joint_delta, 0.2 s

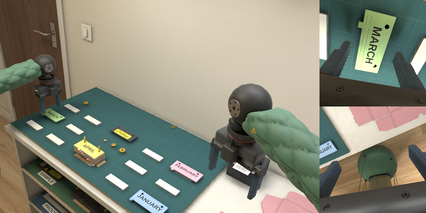R joints 107 39 -84 113 -71 100 -104, 651 -85 1090, 0 0 -100, 0 -100 0, 110. L joints -30 80 39 95 82 -99 -80, 560 831 864, 0 0 -100, 98 21 0, 70. Torso joints 524. Camera 144 -369 1606, 58 64 -51, 77 -64 6

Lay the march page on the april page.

L499499497500498504501500
